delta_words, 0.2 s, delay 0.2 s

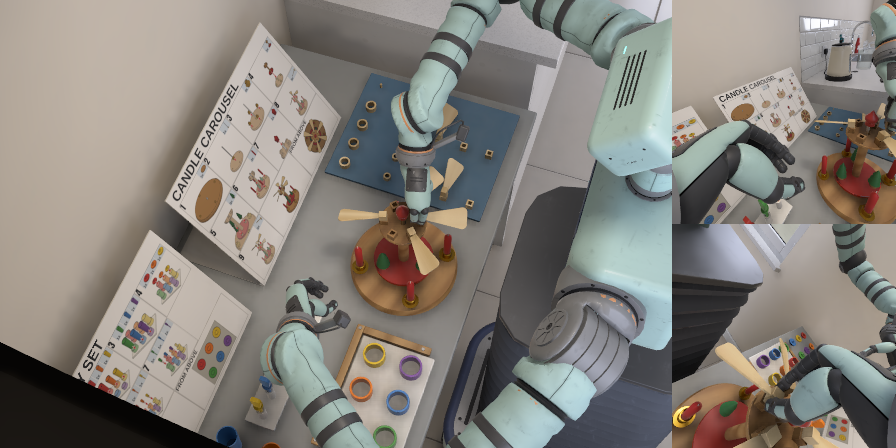R 40 1425 748, 1 100 -1, -12 -1 -99, 2, tips 13 28 104, 14 48 106, 5 38 53. L -122 1385 582, 50 79 36, 59 -1 -81, 16, tips 13 -25 105, 18 -54 105, 3 -53 105. Base. Camera 2453, -7 89 46, 100 8 0

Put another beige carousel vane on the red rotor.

R down 8 away 1 tipaway 0 close 2t501510497i502490496m500499501 L right 0 open 1i500501500m500500500 B500500500
